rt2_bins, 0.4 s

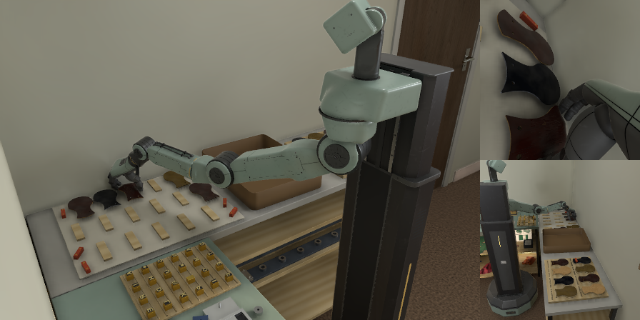R 449 -783 29, -24 -30 -92, 71 -70 4, 80, tips 19 7 149, 30 106 150, 8 105 150, -13 49 72. Base. Camera 827 692 879, -47 -76 -45, -85 53 -2

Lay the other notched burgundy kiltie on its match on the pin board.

0 128 129 149 128 128 128 85 128 127 128 128 128 128 128 128 128 128 128 130 128 128 128
